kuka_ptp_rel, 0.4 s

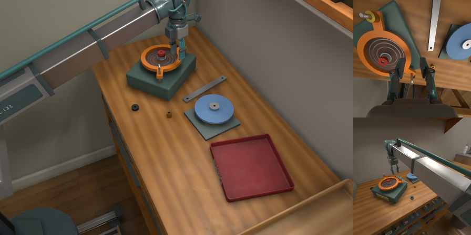R joints -9 101 183 183 0 -101 -4, 851 123 179, 0 0 -100, 23 -97 0, 38. Torso joints 614. Base. Camera 419 -774 916, 28 60 -75, 90 -44 -1

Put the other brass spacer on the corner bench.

PTP_REL {A1 -3.94, A2 -0.02, A3 34.7, A4 34.7, A5 0.00, A6 0.02, A7 3.93}
